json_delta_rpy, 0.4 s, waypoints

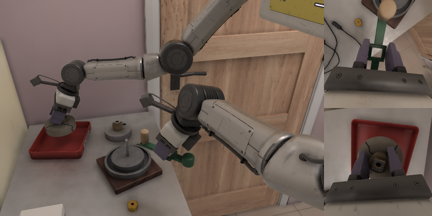R 681 -350 115, 50 0 -87, -2 -100 0, 38. L 413 12 187, 30 -38 -88, -79 -61 0, 34. Base. Camera 592 510 611, -28 -82 -51, -95 32 0

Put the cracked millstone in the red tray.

{"right": {"position": {"x": 1.9, "y": 0.9, "z": -29.0}, "rotation": {"roll": 0.0, "pitch": 0.0, "yaw": 0.1}, "grip": 0.30}, "left": {"position": {"x": 0.6, "y": -0.2, "z": 0.6}, "rotation": {"roll": -0.1, "pitch": -0.1, "yaw": -0.1}, "grip": 0.29}, "base": {"forward": -0.2, "left": 0.0, "turn_left": 0.0}}
